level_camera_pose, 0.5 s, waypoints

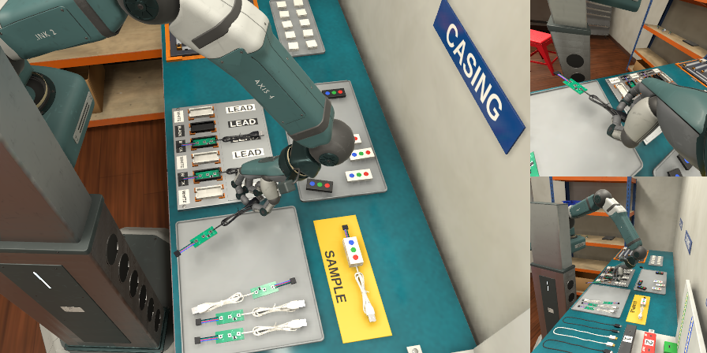R -34 783 464, -21 91 -37, -73 10 67, 4, tips 18 33 106, 18 60 108, 7 45 63. Base. Camera 846, -1 82 57, 100 1 0
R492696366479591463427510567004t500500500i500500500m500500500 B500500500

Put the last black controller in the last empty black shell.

R492696367479590462427511567000t500502499i500496498 B608509594
